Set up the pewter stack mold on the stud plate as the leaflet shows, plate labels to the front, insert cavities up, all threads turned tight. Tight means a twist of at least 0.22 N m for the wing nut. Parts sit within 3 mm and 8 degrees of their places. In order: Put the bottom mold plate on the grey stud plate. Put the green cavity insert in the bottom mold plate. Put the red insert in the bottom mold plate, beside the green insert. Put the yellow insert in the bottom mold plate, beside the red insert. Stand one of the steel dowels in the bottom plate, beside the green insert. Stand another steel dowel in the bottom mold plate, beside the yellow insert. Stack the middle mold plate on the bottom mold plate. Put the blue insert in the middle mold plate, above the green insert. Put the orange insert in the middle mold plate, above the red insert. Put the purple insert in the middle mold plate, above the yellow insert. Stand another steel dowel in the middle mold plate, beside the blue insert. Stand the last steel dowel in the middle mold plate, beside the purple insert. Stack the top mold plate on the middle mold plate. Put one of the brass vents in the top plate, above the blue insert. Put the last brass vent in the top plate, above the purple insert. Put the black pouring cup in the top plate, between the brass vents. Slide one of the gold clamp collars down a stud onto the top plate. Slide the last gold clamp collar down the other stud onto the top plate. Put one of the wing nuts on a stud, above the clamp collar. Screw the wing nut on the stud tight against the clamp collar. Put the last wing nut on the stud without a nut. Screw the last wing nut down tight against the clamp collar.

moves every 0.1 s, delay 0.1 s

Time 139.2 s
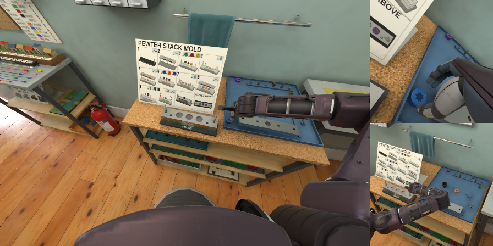C556 R553619337500600500536500593038t513514605i520564605m505565605r491534556l482533550e598549281

R497515499e496505505
R498512499e498504503
Re498502502
R499502499
hold
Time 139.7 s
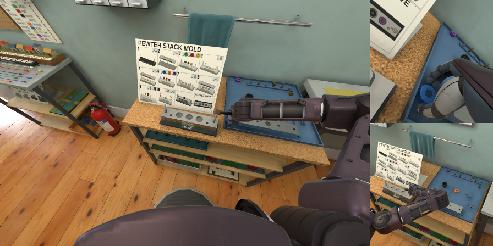C556 R552625336500600500536500593038t513514605i520564605m505565605r491534556l482533550e596551283

Rt500505500i500495500m500495500
hold
Rt500505500i500495500m500495500
Rt500505500i500495500m500495500
Rt500500499i500499500m500495500
Rt500502500i500499500m500499500
